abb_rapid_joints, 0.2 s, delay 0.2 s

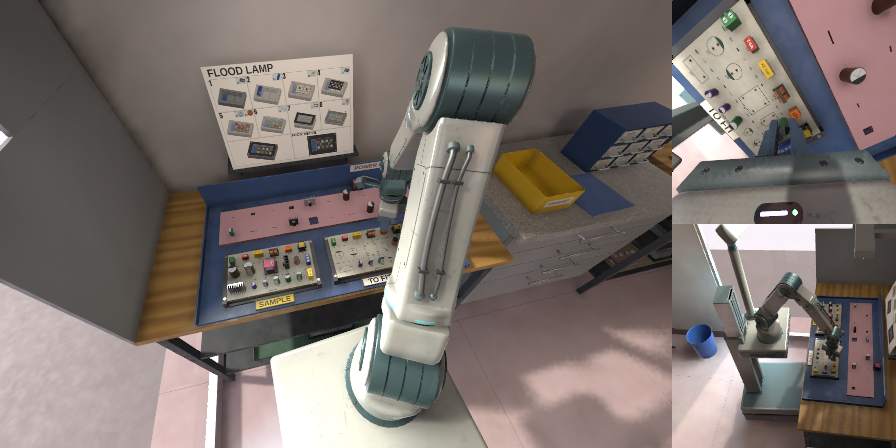R joints 31 25 8 123 -6 32 -78, 435 -170 901, 0 1 -100, 85 -53 0, 14. Torso joints 524. Base. Head -18 51. Camera -4 127 1530, 60 -19 -78, -31 -95 0
MoveAbsJ [30.9,25.5,7.5,123.0,-5.6,32.0,-77.6], vmax, fine, tool0;
g_MoveTo 14.5;
Set_torso [524.0];
Set_base [0.0,0.0,0.0];
Set_head [-17.9,51.0];

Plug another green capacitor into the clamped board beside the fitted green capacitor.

MoveAbsJ [40.9,19.4,13.7,136.7,-10.5,25.1,-101.9], vmax, fine, tool0;
g_MoveTo 0.5;
Set_base [-0.1,0.0,0.0];
Set_head [-17.7,51.0];
